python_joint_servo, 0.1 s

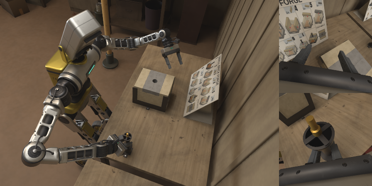R joints 92 85 -119 119 -57 22 -57, 406 -234 117, 43 67 -60, 84 -54 0, 26. L joints 45 48 -12 94 80 -84 156, 550 290 278, 54 -54 -65, -71 -71 0, 77. Torso joints 397. Base. Camera 583 -723 1193, -16 61 -78, 96 29 3
right.servo_j([1.603, 1.476, -2.075, 2.078, -0.989, 0.385, -0.999])
right.gripper.move(0.026)
left.servo_j([0.789, 0.839, -0.203, 1.640, 1.402, -1.458, 2.719])
left.gripper.move(0.077)
torso.move(0.397)
base.move(0.000, 0.000, 0.000)

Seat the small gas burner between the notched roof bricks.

right.servo_j([1.679, 1.516, -2.021, 2.135, -1.094, 0.475, -0.824])
right.gripper.move(0.000)
left.servo_j([0.788, 0.840, -0.202, 1.641, 1.402, -1.457, 2.719])
